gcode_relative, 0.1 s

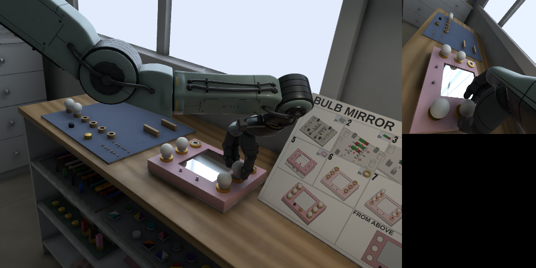R 600 -330 77, 0 -1 -100, 44 90 0, 40, tips 20 26 148, 31 86 149, 8 85 150, -14 49 79. Base. Camera -21 -716 498, 69 58 -43, 67 -74 9

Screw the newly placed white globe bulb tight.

G91 G1 X0.7 Y-0.3 Z-0.2 A-0.2 B0.0 C0.6 S40.0
